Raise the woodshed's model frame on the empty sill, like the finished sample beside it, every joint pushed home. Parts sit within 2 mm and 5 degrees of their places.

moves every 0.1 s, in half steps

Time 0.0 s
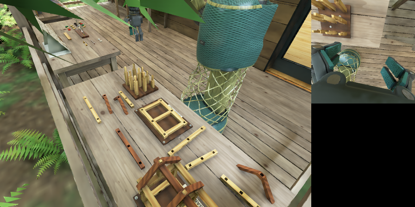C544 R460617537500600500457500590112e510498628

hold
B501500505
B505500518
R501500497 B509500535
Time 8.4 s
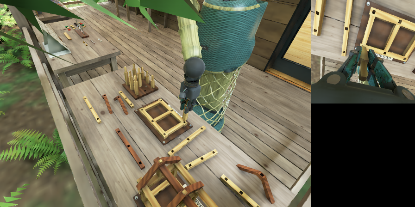C544 R537650398499600500440499580019e524524497

R500522500
R500524500
R500526500
R500524500
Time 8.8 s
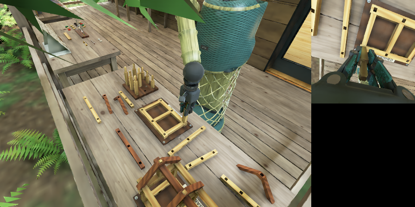C544 R537655398499600500440499580019e524527495

R500524500
R500524500
R500518500
R500516500
hold
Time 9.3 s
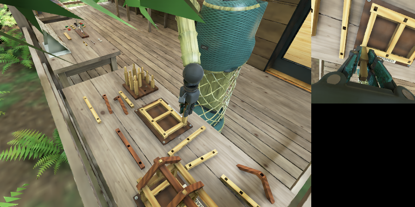C544 R537657398499600500440500580019e525528494

hold
R500510500500500500519
R500504500
R500502500
hold
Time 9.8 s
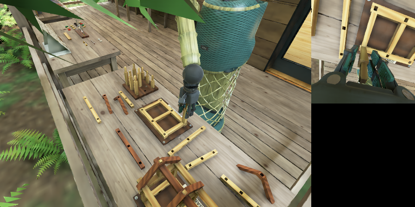C544 R537657398499600500440499580038e525528494

hold
hold
hold
hold
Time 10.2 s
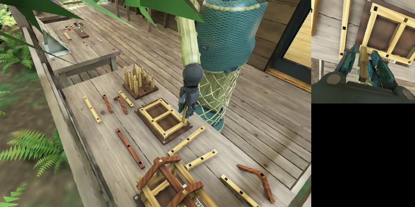C544 R537657398499600500440500580038e525527494

hold
R500482500
R500462500e495484515
R500432500e495470526
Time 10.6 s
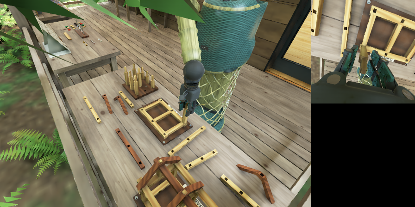C544 R537653398499600500440500580038e525526496

R498410502e499460533
R498396502e500454539
R495398507500498500500e496458540
R479414517500492500500
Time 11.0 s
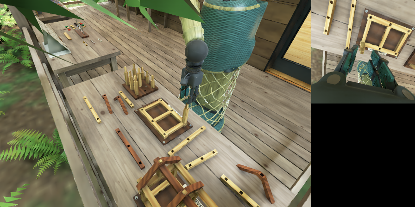C544 R536632399499600499439500580038e524516504

R462436531502482500500
R442460545502472500500
R432482554500466500500
R429498557500464500500e424494556
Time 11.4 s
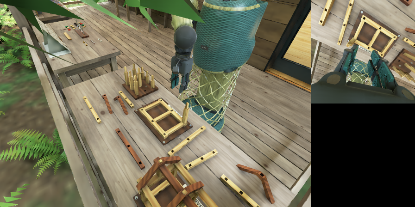C544 R523622409499600499423500564038e515511515

R427510559502462500500e421504552
R427518559502462500500e427508551
R431520560500464500500e432508552
R434520564500462502500e432510556
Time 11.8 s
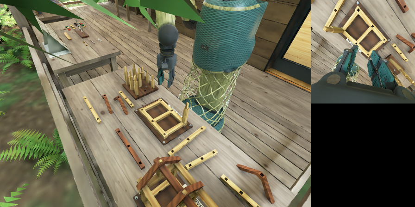C544 R510626421499600499410500543038e498512527

R434522564500462502500
R437522565502464500500
R439520569502464500500
R442520572500462502500e441516566
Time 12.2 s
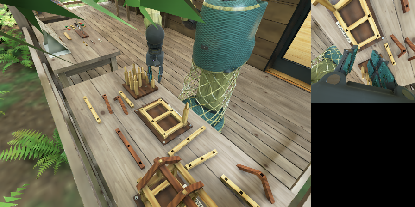C544 R496631435499600500401500516038e485514540

R445522574500462502500
R447522577502462500500
R451520576502464500500
R454520580500464500500e451520576
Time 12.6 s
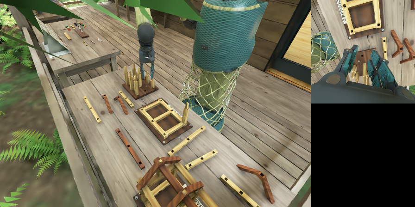C544 R483636454499600499401499484038e473518556

R456520581500462502500e452524580
R455522582502462502500e456524579
R456522579502464500500e460524580
R460520578502464500500e465526582
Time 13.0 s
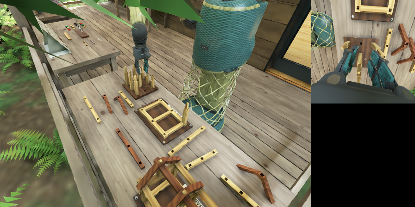C544 R474640470500600500408499460038e463523574

R461524576500464502500e468528579
R468532560500472502500
R478544540502480500500
R490560519502490500500
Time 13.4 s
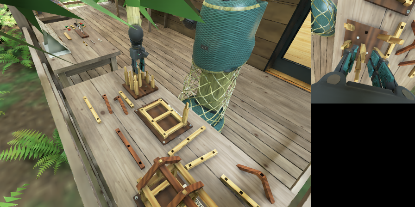C544 R467649484500600500420500440038e457529587

R499568504e485528477
R502556500
R502536500
R502516500
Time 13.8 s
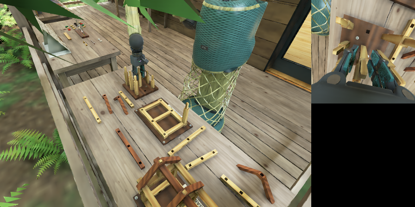C544 R467660484500600500420500440038e455534582

hold
hold
hold
R500498500500500500472
hold
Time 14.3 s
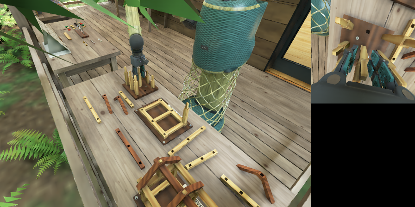C544 R467660484499600500420500440037e455534582

hold
hold
hold
hold
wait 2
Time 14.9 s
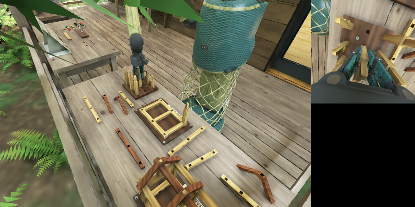C544 R467659484499600500420500440019e455534582

R502484500
R502464498
R510446490e510482510
R523442476e514478497
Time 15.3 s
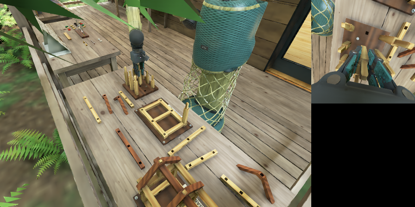C544 R469651482499600500420499440019e456531584

R543452452e520476461
R560468427e525478429
R570482417e528482412
R573488414e531486407
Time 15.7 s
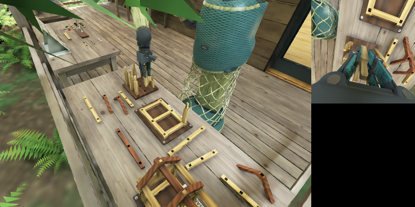C544 R482645467499600501420500440019e461526571

R572490417e533490409
R574492416e534496413
R573490414e536498414
R573490414e539498416
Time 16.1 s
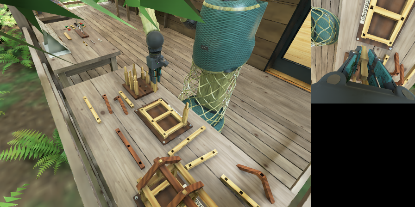C544 R495643451499600501420500440019e469525551

R574490416e541500415
R572490417e544504419
R571492415e546508420
R570498419e544512423
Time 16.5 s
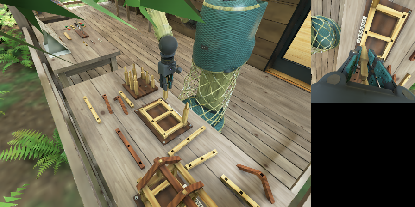C544 R513641430499600501420500440019e479525532

R559512432e538516430
R542526450e529520445
R523534472e515520464
R508528490e504514483
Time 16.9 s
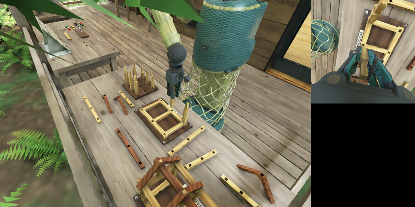C544 R521647421499600500420499440019e486529520

R502516500e499508494
Re498502500
hold
hold
R500508502
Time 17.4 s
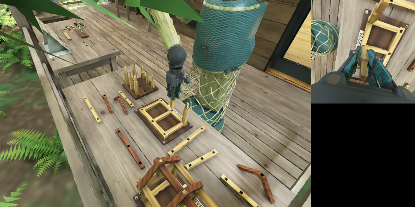C544 R521648421499600500420499440019e485530519

R500516502
R500522500
R500522500
R500524500
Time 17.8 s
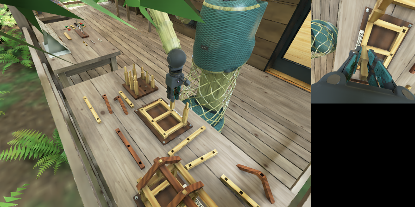C544 R521652421499600500420499440019e486532517

R500524500
R500524500e498514490
R500526500e496516491
R500526500e496514491
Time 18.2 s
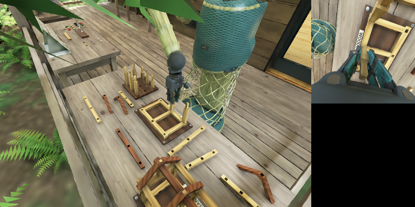C544 R521655421499600500420499440019e485534516

R500522500e498510492
Re499508494
hold
hold
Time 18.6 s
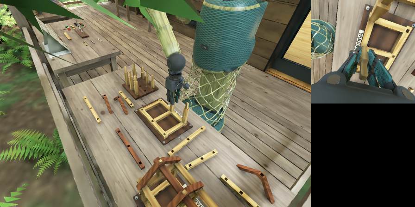C544 R521657421499600500420499440019e485534515

R500508500500500500519
R500502500
R500500500
hold
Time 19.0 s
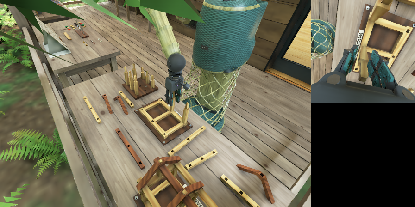C544 R521657421499600500420499440038e485534515

hold
hold
hold
hold
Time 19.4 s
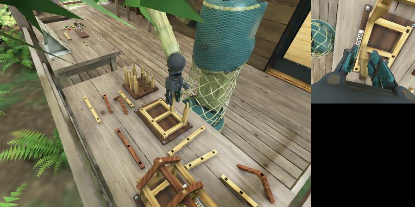C544 R521657421499600500420499440038e485534516

R502484500
R500468502
R492454512e493480526
R483446524e486476540
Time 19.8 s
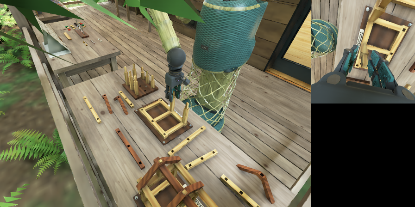C544 R520651422499600500420499440038e485531519

R465450545e476472559
R451462566e465472575
R442470578e459476583
R438472579e458480587
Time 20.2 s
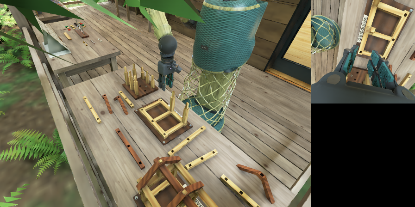C544 R511642434499600499420499440038e478525534

R432472574e460484589
R427474569502498500500e462492586
R419472561e465498581
R411472552e466502577
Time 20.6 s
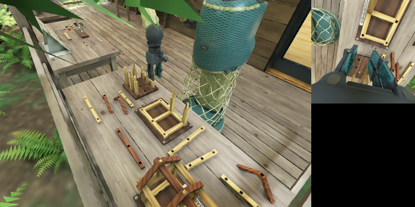C544 R492635451500600499420499440038e469523553

R407474543e468508568
R407476535e470512560
R408486530e474516551
R414500527e476520540
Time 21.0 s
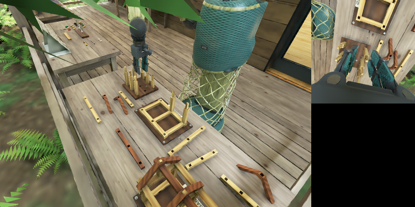C544 R472631459500600500420500439038e463525568

R435524520e478524521
R456548512e480526502
R479576505e482532483
R496590501e484534473
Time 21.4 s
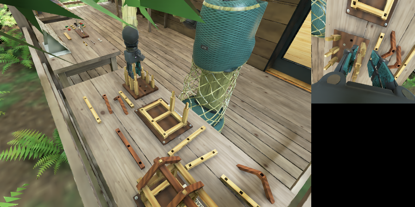C544 R464641461500600500420500440038e458531570

R502592502e487534468
R502578500e488530472
R502554500
R500532500
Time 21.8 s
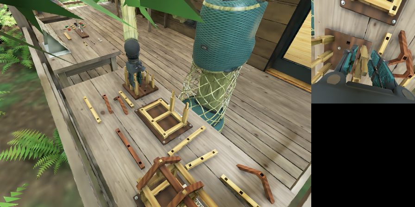C544 R464658461500600500420500439038e455538564

R500514500
hold
hold
hold
R502500500500498500472
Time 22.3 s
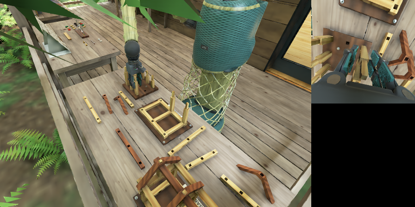C544 R464660461499600500420500439038e455538563

hold
hold
hold
hold
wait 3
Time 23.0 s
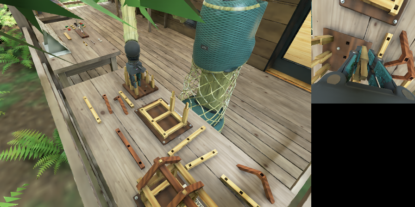C544 R464660461499600500421500439019e455538563

R500482500
R502462498
R507446486
R516440472e516480490
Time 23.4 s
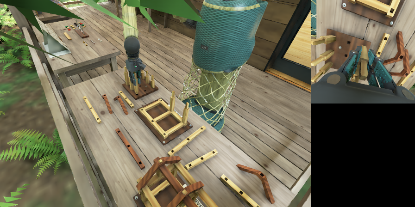C544 R465653460499600500421499439019e457535564

R531452444502502500500e520488461
R544468419e526494431
R553482404e532500413
R556488402e536504410
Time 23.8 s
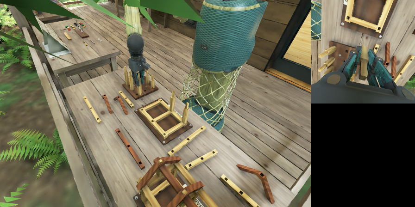C544 R473645444500600501420501440019e462534551

R554490402e536510412
R554492402e538512414
R554492402e541514415
R554492402e543518415
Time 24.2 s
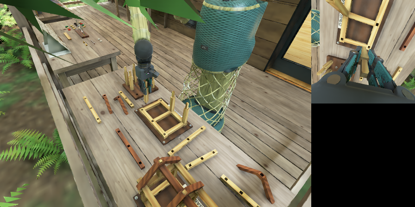C544 R483643426500600501420500440019e471536531

R554492402e545522418
R553492404e549524417
R553492404e552526421
R552492402e556530420
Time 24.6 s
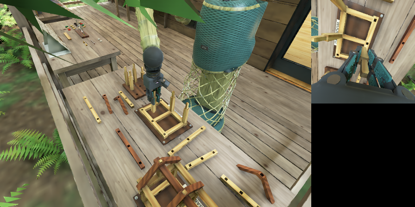C544 R496641402500600501420500440019e482542513

R554496402e560538419
R551500405e560542421
R542518421
R532532442498502500500
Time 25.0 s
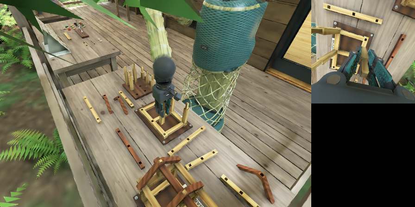C544 R506641384500600501420500439019e494551496

R518534469
R504528491
R498516500
hold
